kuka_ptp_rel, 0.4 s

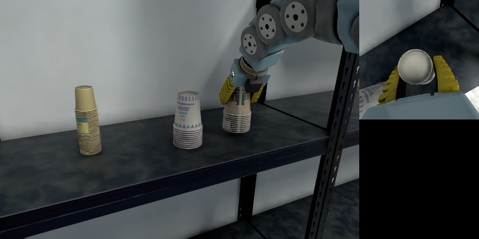R joints -4 3 18 22 20 -19 23, 689 -177 100, 62 -19 -76, -29 -96 0, 60. Torso joints 326. Camera 80 273 316, 85 -39 -35, -41 -91 0

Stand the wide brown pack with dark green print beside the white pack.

PTP_REL {A1 -1.40, A2 -0.14, A3 -0.84, A4 -0.59, A5 -2.15, A6 0.82, A7 0.56}
GRIP(92.0)
